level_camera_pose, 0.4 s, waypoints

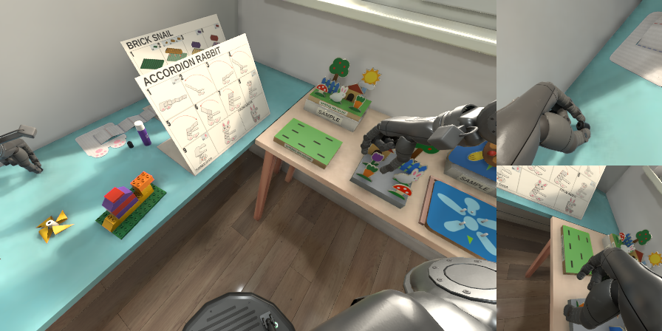R 314 339 304, 0 100 -1, -39 0 92, 28, tips 15 17 124, 15 76 125, 6 44 74, -10 40 66, -21 39 60. L -612 512 376, -1 100 0, 56 0 -83, 2, tips 15 -34 125, 16 -59 126, 6 -43 73, -10 -40 65, -22 -39 58. Base. Camera 1272, 4 78 62, 100 -6 0
R579585326500600499461500592028t500500500i500500500m500500500r500500500l500500500 L347628344499600500556500417002t500500500i500500500m500500500r500500500l500500500 B500500500

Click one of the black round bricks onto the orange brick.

R578585326i500501500 L349623344500600500555500417001t501488497i501511497m500500496r500500496l501500497
